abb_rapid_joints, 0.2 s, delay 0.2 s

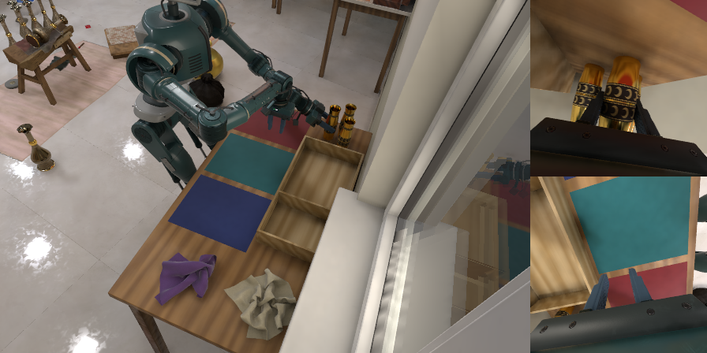R joints 86 29 -85 97 87 -94 -18, 464 -98 156, 0 -1 -100, -100 9 0, 36. L joints 43 15 -53 79 -9 -61 62, 663 102 68, 86 8 -50, -9 100 0, 48. Torso joints 368. Base. Camera 694 -1137 1102, -15 63 -76, 95 31 6
T_ROB_R: MoveAbsJ [86.0,29.5,-84.7,96.5,87.0,-94.2,-18.1], vmax, fine, tool0;
T_ROB_R: g_MoveTo 36.1;
T_ROB_L: MoveAbsJ [42.7,14.6,-52.9,79.4,-9.1,-61.4,61.5], vmax, fine, tool0;
T_ROB_L: g_MoveTo 48.0;
Set_torso [368.2];
Set_base [0.0,0.0,0.0];

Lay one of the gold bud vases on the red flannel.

T_ROB_R: MoveAbsJ [86.0,29.5,-84.7,96.6,87.0,-94.2,-18.1], vmax, fine, tool0;
T_ROB_L: MoveAbsJ [42.0,16.1,-51.8,85.3,-7.7,-65.8,60.6], vmax, fine, tool0;
T_ROB_L: g_MoveTo 42.0;
Set_base [-0.1,0.0,0.0];
